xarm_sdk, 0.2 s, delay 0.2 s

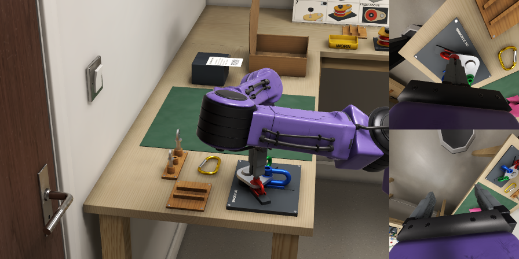R 344 -99 352, 0 0 -100, 0 100 0, 94. L 401 286 73, 0 0 -100, 100 7 0, 4. Camera -700 1032 839, 79 -42 -45, -47 -88 0
right.set_servo_cartesian([344.2, -99.3, 351.8, 180.0, 0.0, 179.9])
right.set_gripper_position(850)
left.set_servo_cartesian([401.2, 285.9, 73.0, 179.9, -0.2, 94.1])
left.set_gripper_position(34)

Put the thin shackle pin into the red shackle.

right.set_servo_cartesian([344.9, -99.0, 351.7, 180.0, 0.0, 179.9])
left.set_servo_cartesian([401.2, 286.0, 70.1, 179.9, -0.3, 36.0])
left.set_gripper_position(0)
